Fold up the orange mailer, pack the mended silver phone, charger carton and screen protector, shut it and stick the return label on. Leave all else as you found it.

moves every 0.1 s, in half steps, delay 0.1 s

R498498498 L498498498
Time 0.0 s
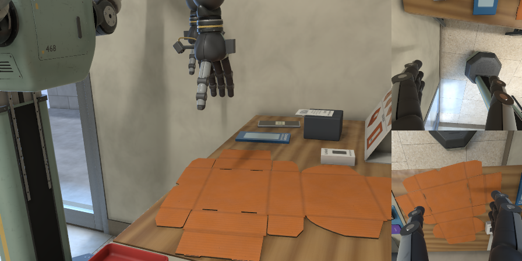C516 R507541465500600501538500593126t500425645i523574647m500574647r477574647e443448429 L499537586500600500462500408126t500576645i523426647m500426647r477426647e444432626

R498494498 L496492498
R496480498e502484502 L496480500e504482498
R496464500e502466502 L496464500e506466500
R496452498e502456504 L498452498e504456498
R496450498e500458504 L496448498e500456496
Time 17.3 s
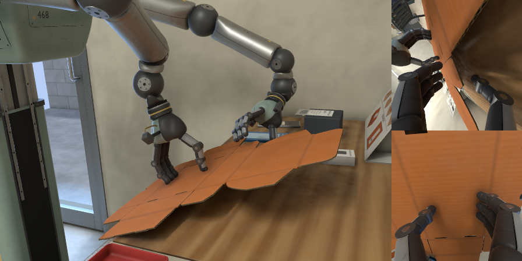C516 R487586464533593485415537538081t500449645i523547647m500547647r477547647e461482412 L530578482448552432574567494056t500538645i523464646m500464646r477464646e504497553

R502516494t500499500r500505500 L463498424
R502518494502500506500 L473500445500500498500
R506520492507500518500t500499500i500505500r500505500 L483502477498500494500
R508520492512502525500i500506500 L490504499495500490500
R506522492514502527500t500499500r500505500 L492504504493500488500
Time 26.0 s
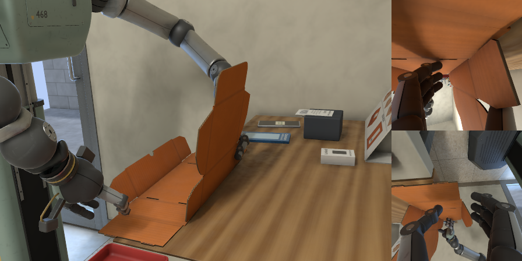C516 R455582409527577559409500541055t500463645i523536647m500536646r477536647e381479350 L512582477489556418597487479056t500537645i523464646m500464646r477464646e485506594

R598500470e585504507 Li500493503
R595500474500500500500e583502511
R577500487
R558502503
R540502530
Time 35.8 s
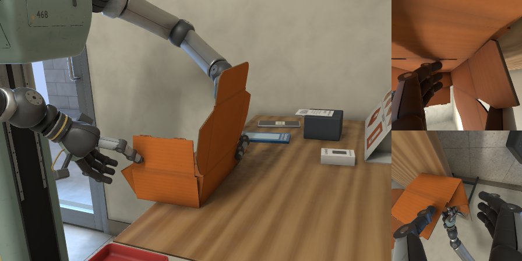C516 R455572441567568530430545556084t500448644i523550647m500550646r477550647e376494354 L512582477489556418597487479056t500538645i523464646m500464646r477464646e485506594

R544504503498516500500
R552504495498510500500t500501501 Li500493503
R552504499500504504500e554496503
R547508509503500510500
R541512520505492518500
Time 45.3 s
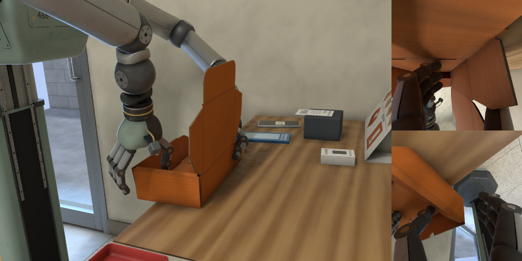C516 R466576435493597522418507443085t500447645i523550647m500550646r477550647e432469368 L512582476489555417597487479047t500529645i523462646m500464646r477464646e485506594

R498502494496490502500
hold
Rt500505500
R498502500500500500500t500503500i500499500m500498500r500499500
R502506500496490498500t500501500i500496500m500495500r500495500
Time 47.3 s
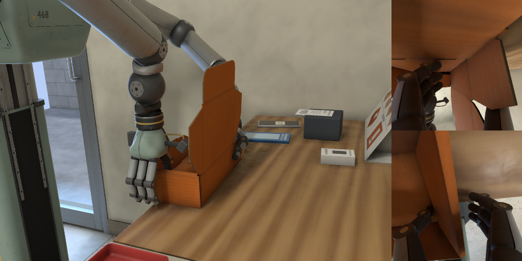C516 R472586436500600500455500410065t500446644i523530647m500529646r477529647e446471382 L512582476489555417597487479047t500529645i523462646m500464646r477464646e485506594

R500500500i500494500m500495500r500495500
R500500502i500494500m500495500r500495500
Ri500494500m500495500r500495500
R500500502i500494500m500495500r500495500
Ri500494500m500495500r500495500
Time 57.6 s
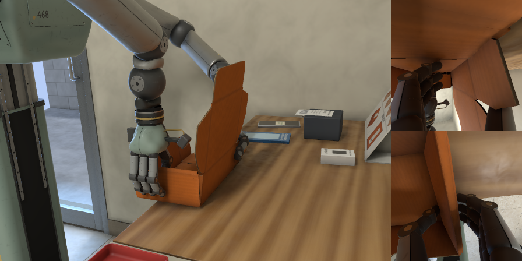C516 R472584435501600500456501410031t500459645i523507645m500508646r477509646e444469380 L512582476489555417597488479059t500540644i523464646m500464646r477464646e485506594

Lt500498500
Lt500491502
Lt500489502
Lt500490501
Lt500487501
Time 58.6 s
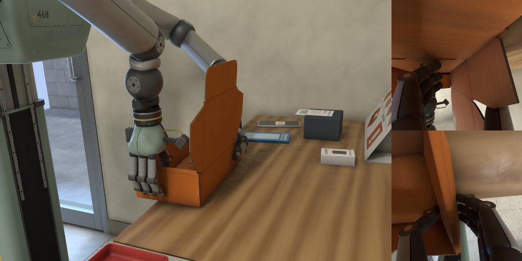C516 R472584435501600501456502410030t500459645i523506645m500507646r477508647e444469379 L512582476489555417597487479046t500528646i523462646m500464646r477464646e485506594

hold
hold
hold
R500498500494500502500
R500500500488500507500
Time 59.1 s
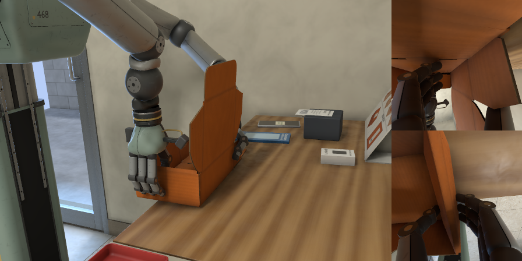C516 R472584435501600501456501410030t500459645i523506645m500507646r477508647e445469381 L512582476489555417597488479049t500531645i523463646m500464646r477464646e485506594

R500500500484500509500
R500500500484502507500
R500502500482502507500t500531492i500485492m500482491r500481491
R500504498482500509500
R500504498482500509500i500483491m500480490r500479490
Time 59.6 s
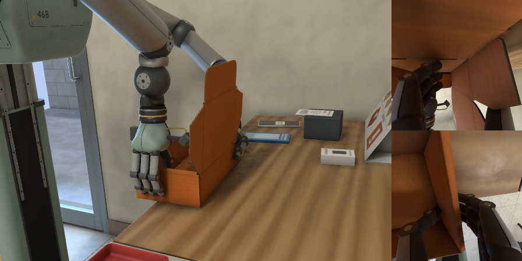C516 R472584435494599488456487411030t500461644i523507646m500508648r477510648e452469391 L512582476489555417597488479049t500531645i523464646m500464646r477464646e485506593

R500504498482502509500
R498502498486502507500t500528494m500479489r500478489
R498502496490500505500i500481489m500478488r500477487
hold
hold
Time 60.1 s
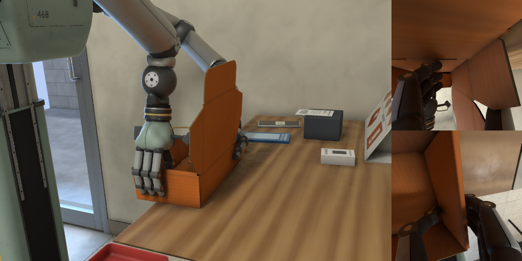C516 R472584436491598481457479412029t500462643i523508647m500509648r477510649e455470396 L512582476489555417597487479050t500531645i523464646m500464646r477464646e485506593

Rt500490503i500508499m500508499r500510500
Rt500488503r500508499
Ri500508499r500508499
Rt500489502i500510500m500510500r500511500
Rt500496501i500510501m500509501r500507501
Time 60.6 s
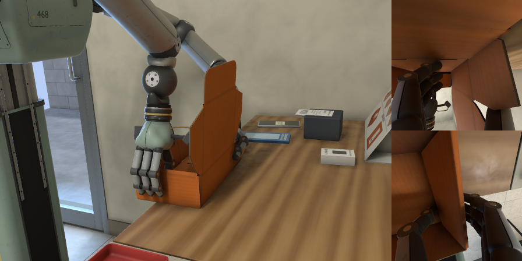C516 R472584435490597479457477413050t500450646i523517646m500517647r477519648e456470397 L512582476489555417597487479050t500531645i523464646m500464646r477464646e485506593

Rt500505500i500507501m500506501r500504501
Rt500515498r500500501
Rt500519497i500501501m500500501
Rt500520497
Rt500521495
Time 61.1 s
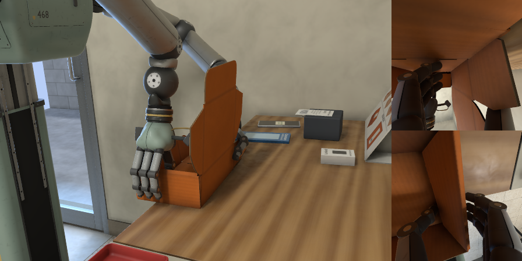C516 R472585435489597478457476413047t500458645i523524647m500523649r477523649e456470398 L512582476489555417597488479050t500531645i523464646m500464646r477464646e485506593

Rt500519495
Rt500514496
R494500494502502500500t500507499
R482494497510508495500t500500502
R468486500519514489500t500492504
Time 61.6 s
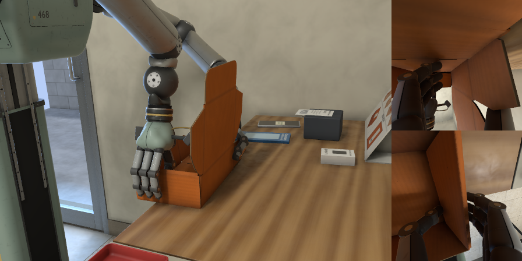C516 R471584436491598482454480413041t500464643i523524648m500523649r477523649e455470395 L512582476489555417597488479050t500531645i523463646m500464646r477464646e485506593

R460484504521520487500t500491504
R459482510521524487500t500488503e456494440
R459482516517526489500t500489501
R463484516512526493500t500493499
R479490509506518498500t500500497
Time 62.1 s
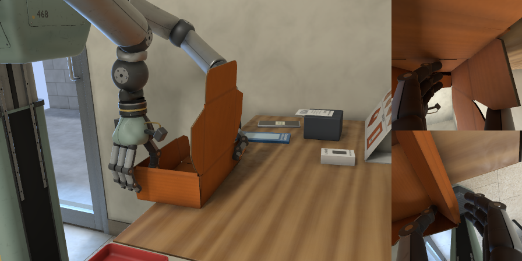C516 R461579439499600499435499424056t500449647i523524648m500523649r477523649e444469380 L512582476489555417597487479050t500531645i523464646m500464646r477464646e485506593

R492496502t500508496
Rt500512496
R500500498500500500500t500517495
Rt500520495
Rt500518498
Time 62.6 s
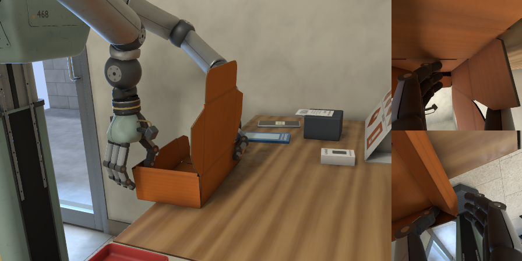C516 R460579440500600500433500426043t500462641i523524648m500523649r477523649e443469379 L512582476489555417597487479050t500531645i523464646m500464646r477464646e485506593

Rt500512502
Rt500505506
Rt500501505
Rt500492505
Rt500479502
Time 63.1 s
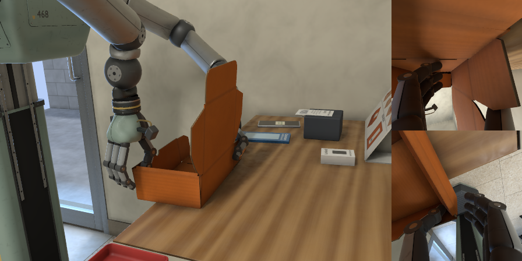C516 R460579440500600500433500426037t500468646i523524648m500523649r477523649e443469379 L512582476489555417597487479050t500531645i523464646m500464646r477464646e485506593

Rt500486501i500489500m500487498r500487498
Rt500490499i500485497r500483495
Rt500502497i500485496r500483494
Rt500509496i500484494r500483493
Rt500514496r500486493
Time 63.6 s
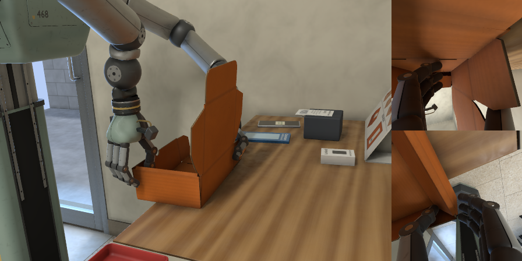C516 R460579440500600500433500426037t500456646i523508644m500511647r477504643e443469379 L512582476489555417597487479050t500531645i523464646m500464646r477464646e485506593

Rt500520495r500489493
Rt500523495
Rt500522497i500495498r500496495
Rt500515500i500494497r500497495
Rt500505504i500492497r500497495
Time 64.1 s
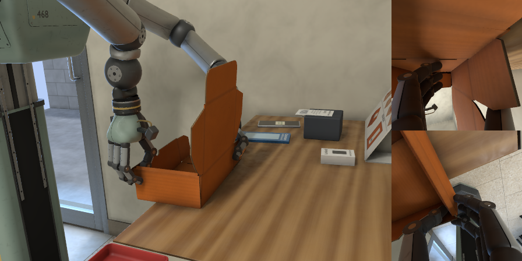C516 R460579440500600500433500426018t500475643i523503643m500510647r477492634e444469379 L512582476489555417597488479050t500531645i523463646m500464646r477464646e485506593

Rt500496506i500490496
Rt500487505i500489495
hold
hold
Rt500496495i500503500
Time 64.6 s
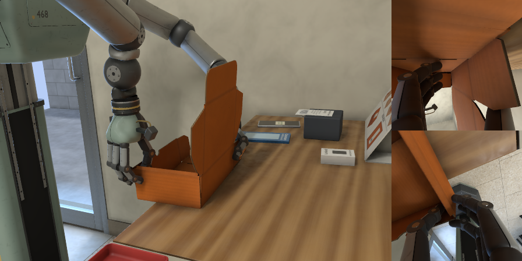C516 R460579439500600500432500426029t500463649i523499642m500510647r477491631e443469379 L512582476489555417597487479050t500532645i523464646m500464646r477464646e485506593

Rt500491494i500505500
Rt500491494i500507500
Rt500485496i500504499
Rt500485499i500501499
Rt500488502i500497500
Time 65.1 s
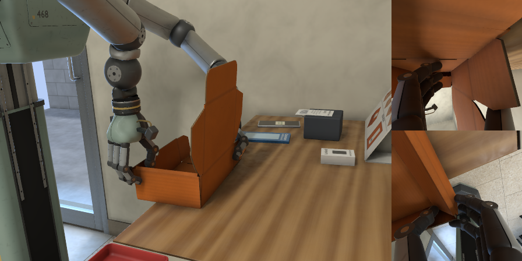C516 R460579440500600500433500426042t500450643i523505641m500510647r477491631e443469379 L512582476489555417597487479050t500532645i523464646m500464646r477464646e485506593

hold
Rt500495502
Rt500495501i500495500
Rt500494500i500493500
Rt500494500i500491499
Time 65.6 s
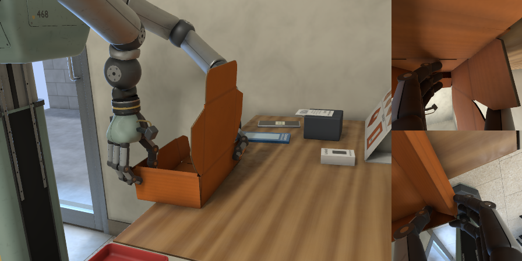C516 R460579439500600500433500426053t500439645i523501643m500510647r477491631e443469379 L512582476489555417597487479050t500532645i523464646m500464646r477464646e485506593

Rt500494500i500492498
Rt500494500i500493496
Rt500494499i500497496
Rt500494499i500502498
Rt500494499i500505499
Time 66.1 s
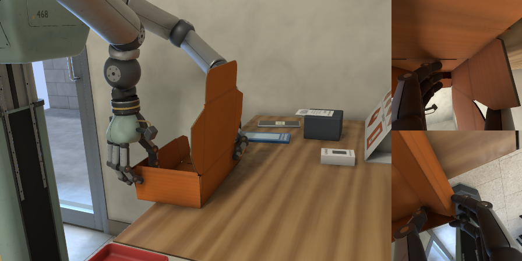C516 R460579439500600500432500426061t500431645i523499642m500510647r477491631e443469379 L512582476489555417597487479050t500532645i523464646m500464646r477464646e485506593

Rt500494499i500506499
R504502498t500494499
R510506495t500494499i500500499
R510512495t500494498i500497500
R506518496t500495498
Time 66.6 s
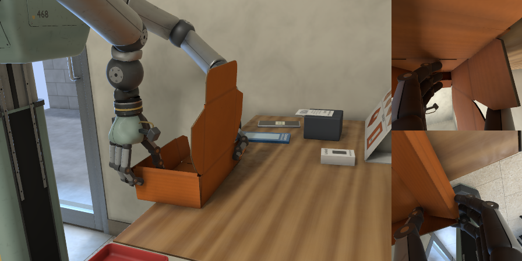C516 R461580439500600500433500426071t500422643i523504641m500511647r477491631e444469379 L512582476489555417597487479050t500532645i523464646m500464646r477464646e485506593

R504520498t500495498i500497501m500498499
R502522500t500494497i500495501m500497498
R502516500t500494497i500494501m500496498r500499500
Rt500495497i500493500m500496498
R500502500t500495497i500493498
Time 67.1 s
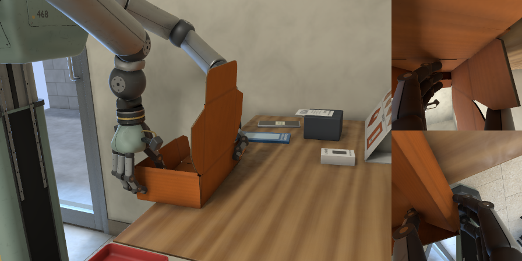C516 R462584439500600500433500426077t500414639i523500643m500509646r477490631e444472379 L512582476489555417597487479050t500532645i523464646m500464646r477464646e485506593

hold
hold
Rt500497498i500505499m500503502r500501500
Rt500495497i500508499m500505503
R502500500506500498500m500505503
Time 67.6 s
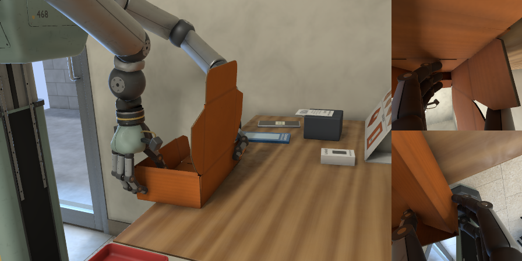C516 R462584439500600500433500426083t500409636i523502642m500510647r477490631e444472379 L512582476489555417597487479050t500532645i523464646m500464646r477464646e485506593

R500500498516500493500t500495497i500505499m500503503
R498498496523500489500i500499499m500500501
R496498496527500488500t500497498i500496500m500497499r500499500
R498496496529500488500t500496497i500495500m500496497r500498499
R498496498529500486500t500495496m500495497r500497499
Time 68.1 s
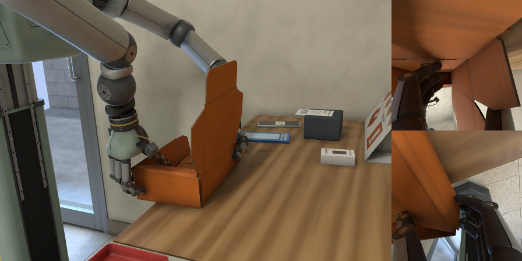C516 R462584438509598520433520428092t500403632i523504642m500513649r477491632e428475366 L512582476489555417597487479050t500532645i523464646m500464646r477464646e485506593

R500496498529500486500i500493499m500495496r500497498
R500496498529500486500i500490498m500493496
R500496500523500489500i500490497m500491495r500498498
R502496500514500493500i500489496m500490496r500499498
hold
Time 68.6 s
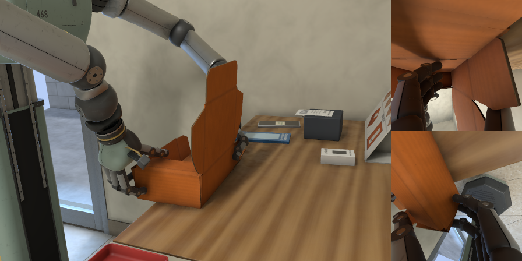C516 R461583437518590540436541435091t500399629i523500643m500508645r477489631e411479357 L512582476489555417597487479050t500532645i523464646m500464646r477464646e485506594

hold
R504498506
Rt500525516i500503500m500501502r500503502
Rt500518512r500504503
Rt500528516r500505504
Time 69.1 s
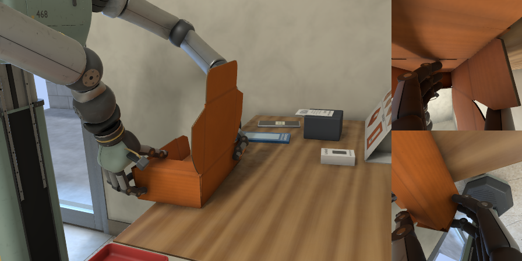C516 R461583437519590540437542435081t500411638i523502644m500510647r477491632e410479357 L512582476489555417597488479050t500532645i523464646m500464646r477464646e485506593

Rt500532513i500497497m500496499
Rt500534511i500493495m500488494r500500501
Rt500536508i500492494r500497499
Rt500537503i500490493r500494496
Rt500538499i500488492r500497497
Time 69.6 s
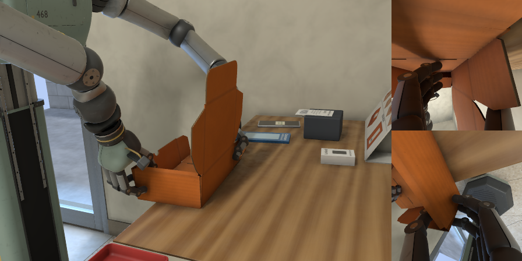C516 R461583437518590540437542435042t500449651i523500641m500509646r477491633e410479357 L512582476489555417597488479050t500532645i523464646m500464646r477464646e485506593

Rt500538496i500486491
Rt500537494r500498497
hold
Rt500534494r500498499
Rt500535493r500497498
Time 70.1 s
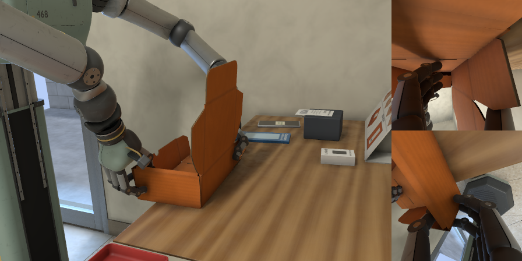C516 R462583438519590540436542435036t500458651i523503642m500512646r477492632e411479357 L512582476489555417597487479050t500532645i523464646m500464646r477464646e485506593

Rt500500498i500512503m500509500r500508507
Rt500475495i500511502m500508499r500515509
Rt500479495i500512502m500508498r500515508
Rt500477494i500513502m500508498r500516507
Rt500481492i500513502m500512500r500516506
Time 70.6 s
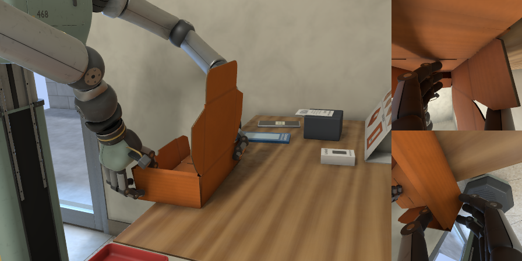C516 R462583438518590540437542435063t500439647i523515644m500520645r477507641e411479357 L512582476489555417597488479050t500532645i523464646m500464646r477464646e485506593

Rt500483492i500513502m500513502r500515505
Rt500486492i500513501r500514503
Rt500495497m500505501r500512501
Rt500506503r500512500
Rt500512506
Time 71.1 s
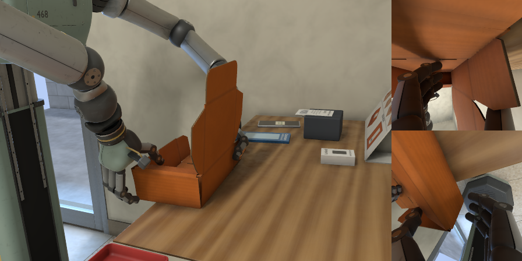C516 R462583438518590540437542435091t500424640i523532646m500532647r477527646e411479357 L512582476489555417597487479050t500532645i523464646m500464646r477464646e485506593

Rt500518508
Rt500519508
Rt500521507
Rt500519504i500501501
R496496500496510498500t500513499i500498501m500497500r500498500
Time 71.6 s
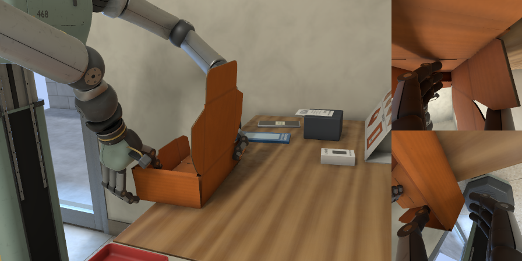C516 R462583438519589540437543435076t500439648i523533646m500533646r477532646e411479357 L512582476489555417597488479050t500532645i523464646m500464646r477464646e485506593

R496486500492522496500
R498480502490528495500t500506497i500497500m500496500r500497500e506494504
R500478504488530493500t500506498i500496500m500496500r500496500e516490505
R502480504488532495500t500506499i500496500m500495500r500495500
R504482506490532499500t500505500i500495500r500495500
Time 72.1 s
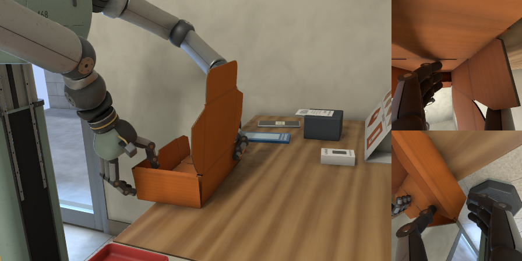C516 R462578439531591526424540449059t500451645i523529646m500528646r477528646e413478357 L512582476489555417597487479050t500532645i523464646m500464646r477464646e485506593

R506486506492532504500t500505500i500496500m500496500r500495500
R508488506492532508500i500503500m500503500r500503501
R512488505492532508500t500511499i500510500m500511500r500511500
R516490505494530508500t500512499r500511500
R520492501496520508500t500511499r500508500
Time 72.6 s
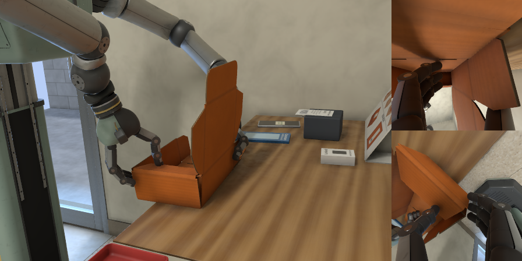C516 R465574440532594511410533471055t500460645i523533647m500533647r477533646e428475366 L512582476489555417597488479050t500532645i523464646m500464646r477464646e485506593

R524498495498510504500t500508499m500503500
R518500495
hold
Rt500501500m500497500
R504502498t500499500m500496500
R504502498500498500500t500498500m500495500
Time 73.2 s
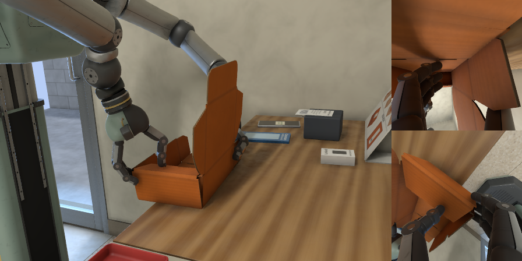C516 R468574440530595508408531475054t500467644i523536646m500539647r477536647e431474368 L512582476489555417597487479050t500532645i523464646m500464646r477464646e485506593

R492500500502486496500t500497501
R480496503505470488500t500497501m500494500
R474494504507458486500t500497501e429504458
R476496501505452490500t500497500m500498500e434502464
R484496501506450494500m500501500e440502469
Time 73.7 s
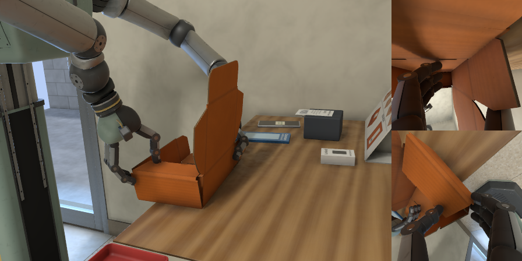C516 R464573440533592521422539451053t500463645i523536646m500534647r477536647e419474360 L512582476489555417597487479050t500532645i523463646m500464646r477464646e485506594

R486498501506450496500t500498500m500502500e448500475
R486498499506450496500e457496480
R486498499506450496500t500501500e467496486
R492496496508450494500e471492488
R500496494510454493500t500501500e477494491
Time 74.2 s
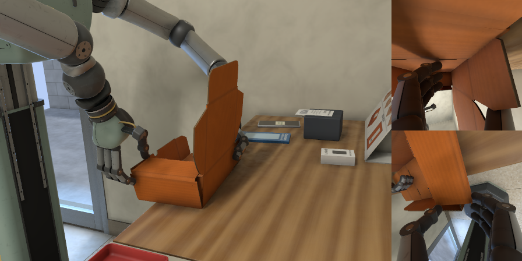C516 R460572440523589539453545424056t500462645i523537647m500535647r477536647e408474355 L512582476489555417597488479050t500532645i523464646m500464646r477464646e485506594

R519494485512468491500
R539496476516488491500i500498500
R556494469518500491500
R566492464519504491500
R551494475514504493500
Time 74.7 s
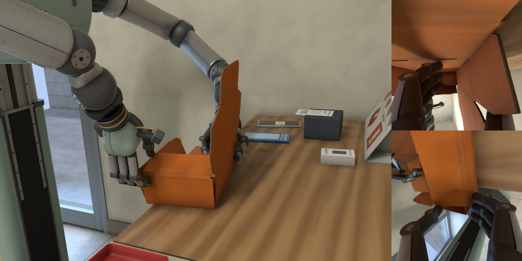C516 R470571434523580555468559426056t500463645i523539647m500536647r477536647e402475353 L512582476490555417597487480051t500533645i523466646m500464646r477464646e485506593

R525496490506504498500
Rt500499500i500495500
R510498501
Ri500493500m500498500
R510500501
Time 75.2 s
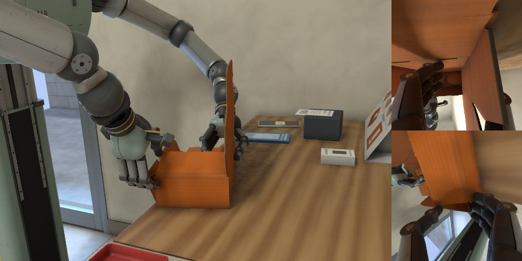C516 R472571432524579557470562427057t500463645i523539647m500537647r477536647e402475353 L512582476490554417597487480051t500533645i523467646m500464646r477464646e485506594

Rm500516500
Rm500518499
Rm500518499
Rm500515498
Rm500509500
hold
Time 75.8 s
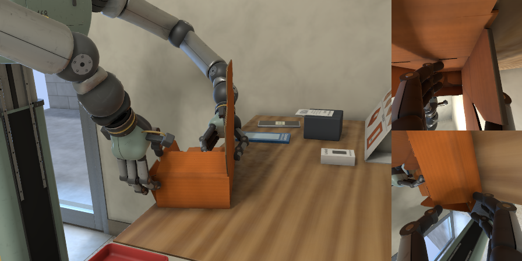C516 R472571433524579557470562427080t500462645i523539647m500560646r477536647e402475353 L512582476490554416597487480051t500533645i523467646m500464646r477464646e485506594

Rm500501501
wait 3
R508502502502520500500
R508504502502534500500
R508506502500538502500
R512506503500538502500
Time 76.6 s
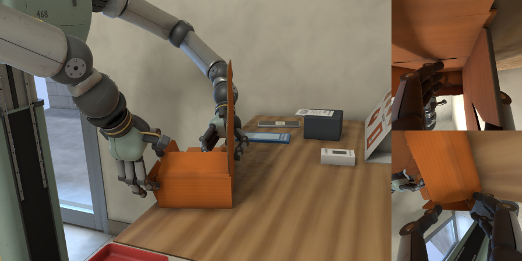C516 R472571432532579553461562432082t500462645i523538647m500561647r477536647e398477353 L512582476491554416597487480051t500533645i523467646m500464646r477464646e485506594

R512506505500538502500i500497500
R516506503502538500500i500497500e502510502
R520508503502538500500t500496501
R520508505500536502500i500495500
R514504505500524502500i501497500 Lt500501501
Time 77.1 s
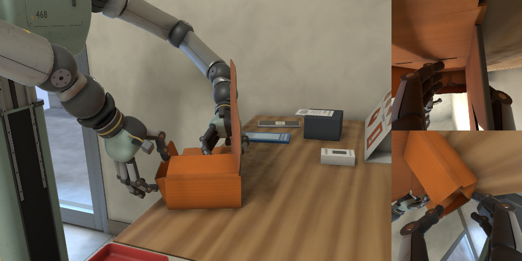C516 R474573433546578541442562448078t500466644i523535647m500561647r477536647e397480353 L513582476491554416597486481052t500534645i523468647m500464646r477464646e484507594

Rt500496501i500498500
hold
Lt500497500
Lt500494500
Rr500488501 Lt500491499
Rr500491502
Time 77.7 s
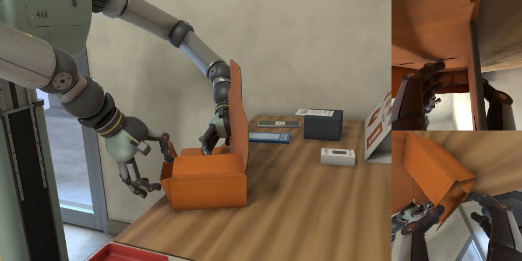C516 R475573433549578538439562452077t500466644i523533647m500561647r477536647e398481353 L512582476491554416597486480055t500537646i523469646m500464646r477464646e485507594

Rr500490502
Rr500489500 Lt500497499
Rr500487499 Lt500496498
Rr500487498 Lt500494498
Lt500491498
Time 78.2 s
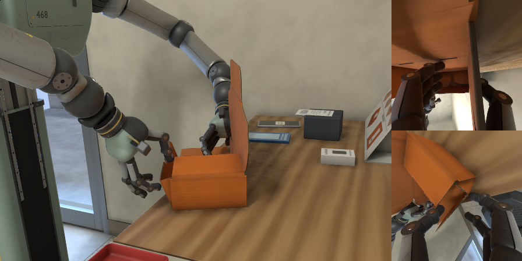C516 R475573433549578538439562452077t500466644i523533647m500561647r477519648e398481353 L512582476491554416597486480055t500537645i523469646m500464646r477464646e485507594

Rr500495499 Lt500489498
Lt500487498
hold
Rr500499500
hold
hold
